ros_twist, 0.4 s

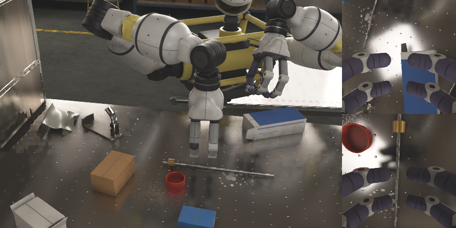R 707 -446 1130, 4 -1 -100, -88 47 -4, 26, tips 29 -26 210, 29 25 210, -29 25 210, -29 -25 210. L 586 -149 1218, 38 -37 -85, -87 17 -46, 28, tips 29 27 210, 29 -27 210, -29 -27 210, -29 26 210. Camera 1726 -995 1938, -80 33 -50, 38 92 1

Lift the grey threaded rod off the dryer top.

right_twist: {linear: {x: 0.024, y: 0.012, z: -0.030}, angular: {x: 0.03, y: 0.13, z: -0.12}}
right_gripper: {position: 0.025}
right_thumb: {thumb_x: 0.000, thumb_y: 0.000, thumb_z: 0.000}
right_index: {index_x: 0.000, index_y: 0.000, index_z: 0.000}
right_middle: {middle_x: 0.000, middle_y: 0.000, middle_z: 0.000}
right_ring: {ring_x: 0.000, ring_y: 0.000, ring_z: 0.000}
left_twist: {linear: {x: 0.009, y: -0.013, z: -0.011}, angular: {x: 0.08, y: -0.04, z: 0.05}}
left_gripper: {position: 0.028}
left_thumb: {thumb_x: 0.000, thumb_y: 0.000, thumb_z: 0.000}
left_index: {index_x: 0.000, index_y: 0.000, index_z: 0.000}
left_middle: {middle_x: 0.000, middle_y: 0.000, middle_z: 0.000}
left_ring: {ring_x: 0.000, ring_y: 0.000, ring_z: 0.000}
